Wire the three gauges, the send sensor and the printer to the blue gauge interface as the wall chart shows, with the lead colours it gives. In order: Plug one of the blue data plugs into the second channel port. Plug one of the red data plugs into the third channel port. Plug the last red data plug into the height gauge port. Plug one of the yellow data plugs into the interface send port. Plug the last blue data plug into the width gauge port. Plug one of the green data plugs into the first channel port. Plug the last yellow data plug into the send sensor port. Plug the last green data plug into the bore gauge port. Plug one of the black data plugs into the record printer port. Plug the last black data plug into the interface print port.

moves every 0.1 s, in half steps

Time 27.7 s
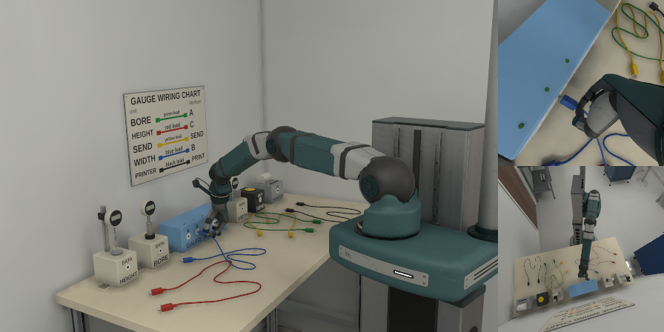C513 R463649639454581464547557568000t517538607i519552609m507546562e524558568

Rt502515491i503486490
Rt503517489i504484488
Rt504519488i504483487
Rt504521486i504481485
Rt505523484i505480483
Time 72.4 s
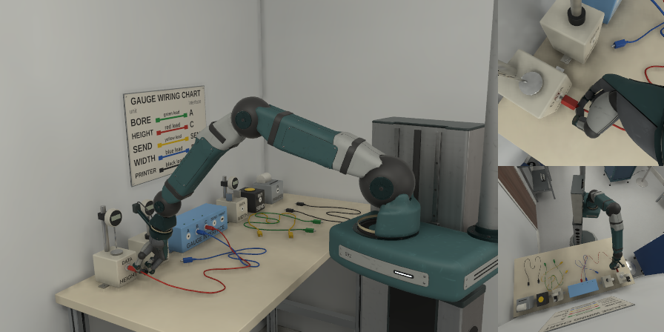C513 R418649569437570467535564568000t517539606i519553608m507546562e503536534

R483494510
R483494510
R481492512
R483494510
R483494510
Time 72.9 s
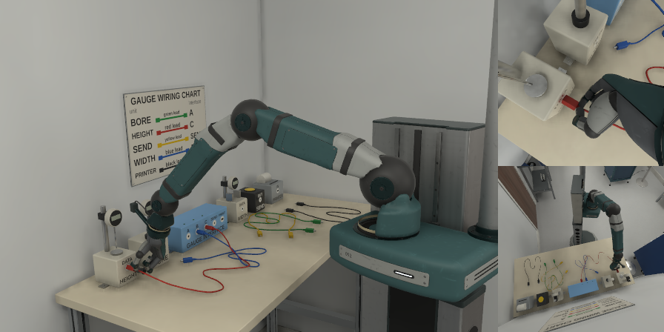C513 R417648570437570467536564568000t517539606i519553609m507546562e502537535

hold
hold
R488496507
R493496504
R496498501
R500500500
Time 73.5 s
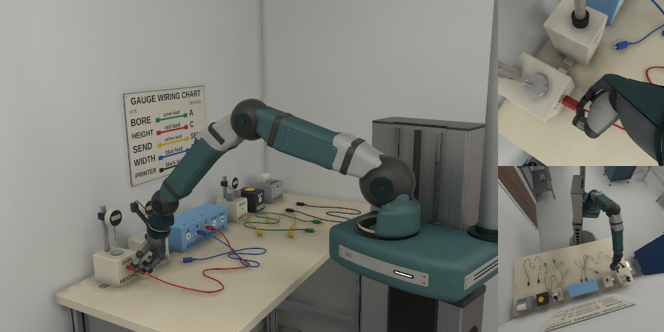C513 R417648570437570467535564568000t517539606i519553609m507546562e502537535

R502500499
R502500499
Rt504521486i505480485
Rt503521485i505480484
Rt503518488i504483487
Rt503517489
Rt503520486i505480485
R498498501t503517489i504483488
